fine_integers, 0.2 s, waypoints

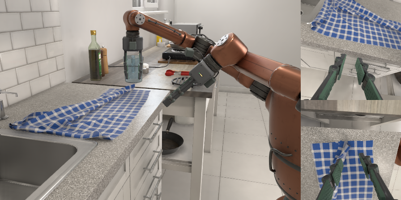R 498 -729 241, 1 0 -100, -90 45 -1, 47. L 561 -299 247, 48 -52 -70, -73 -68 0, 30. Camera 1080 489 555, -46 -83 -31, -87 49 0
49830,-72903,24115,-16494,26623,-32,4662,56072,-29919,24688,24227,-10582,10099,2965

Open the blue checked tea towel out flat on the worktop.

50001,-73355,23542,-13993,28023,-35,4665,54505,-33069,24334,23809,-10880,10169,2965
